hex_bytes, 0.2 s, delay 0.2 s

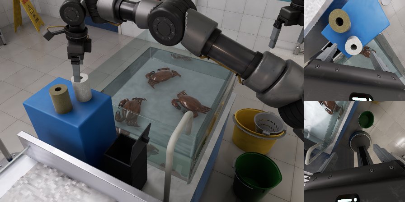R 472 410 785, 0 100 0, 96 0 29, 110. L -253 479 715, -14 99 -1, -13 0 99, 100. Camera 1652, 0 66 75, 100 0 0

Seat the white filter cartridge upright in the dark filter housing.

8008008008008008000007F880A8E48007FB81C174
